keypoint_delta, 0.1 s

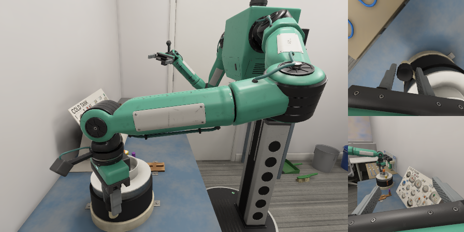R -94 39 1160, -41 8 -91, -90 -21 38, 110. L -134 342 348, 0 100 0, -64 0 77, 41. Base. Camera 471, 1 32 95, 100 -4 0

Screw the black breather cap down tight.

R500500500500500500500500500 L500499499483501478517501525 B500500500
